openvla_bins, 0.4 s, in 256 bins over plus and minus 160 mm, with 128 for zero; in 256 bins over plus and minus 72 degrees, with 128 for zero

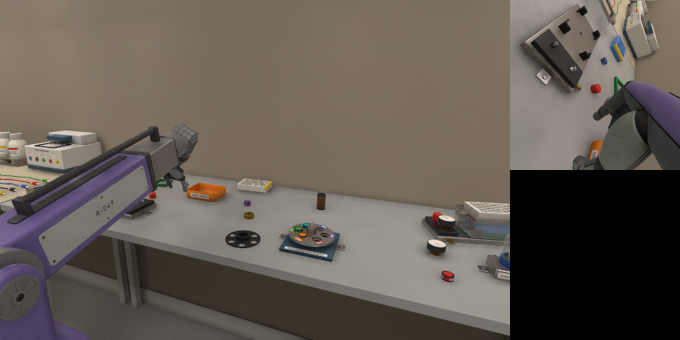R -270 58 1072, 21 80 56, -85 -14 51, 32, tips 15 13 122, 16 83 123, 6 36 87, -8 31 78, -18 32 70. Base. Camera 431, 0 -96 -27

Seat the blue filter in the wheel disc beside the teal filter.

62 117 169 128 123 127 88 128 128 128 128 128 128 128 128 128 128 128 128 128 128 128 128 128 128
